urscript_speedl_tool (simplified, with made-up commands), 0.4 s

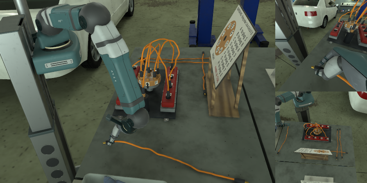R -167 721 743, -60 79 -16, 5 23 97, 3, tips 13 33 124, 16 57 125, 7 44 63. Base. Camera 1660, -4 55 84, 100 7 0

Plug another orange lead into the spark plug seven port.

speedl(in_tool([0.039, 0.143, -0.141, 0.44, -0.37, 0.06]), a=5)
rq_move(255)
set_thumb([0.004, 0.000, -0.001])
set_index([0.000, 0.000, 0.000])
set_middle([0.000, 0.003, 0.000])
set_base([0.000, 0.000, 0.000])
